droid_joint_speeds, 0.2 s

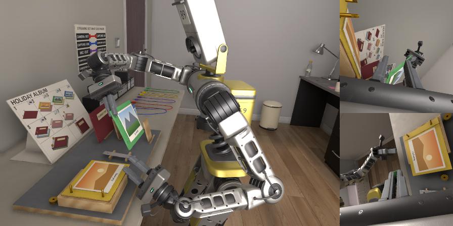R joints 103 9 -90 76 -45 71 -7, 401 122 265, -32 56 -76, 85 -18 -49, 5. L joints -37 11 23 121 -37 51 -33, 330 254 138, 76 -51 40, -44 5 90, 35. Torso joints 431. Base. Camera 262 888 545, -7 -94 -34, -100 6 4

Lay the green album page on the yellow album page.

[-0.29, -0.11, 0.21, -0.49, 0.36, 0.15, -0.14, 1.00, 0.21, -0.28, -0.16, -0.14, 0.12, 0.56, -0.44, 0.68, 0.000, 0.000, 0.000, 0.00]
